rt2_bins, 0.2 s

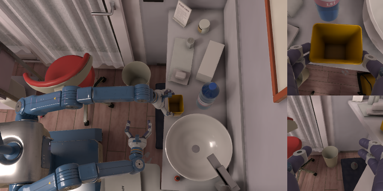R 653 122 41, 10 95 -31, 99 -10 0, 90, tips 0 -54 146, 12 53 147, -12 53 147. L 828 195 118, 58 -2 -81, -3 -100 0, 87, tips 0 55 145, 12 -50 146, -12 -49 146. Camera 746 -169 1416, -4 31 -95, 100 -6 -6

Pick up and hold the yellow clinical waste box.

0 128 128 128 128 128 128 73 128 128 128 128 128 128 128 128 128 118 135 147 125 119 125 108 128 128 128 128 128 128 128 128 128
